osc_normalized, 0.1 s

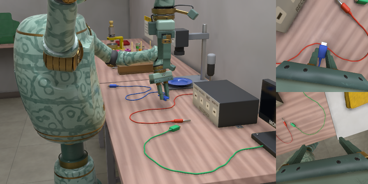R 350 -322 370, 0 0 -100, 0 -100 0, 110. L 433 222 57, 14 -28 -95, -89 -46 0, 24. Base. Camera 213 -1271 591, 6 95 -32, 100 -7 -2

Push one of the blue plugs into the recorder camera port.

[0.000, 0.000, 0.000, 0.000, 0.000, 0.000, -1.00, 0.040, -0.003, 0.002, -0.001, 0.000, 0.113, 1.00, 0.000, 0.000, 0.000]
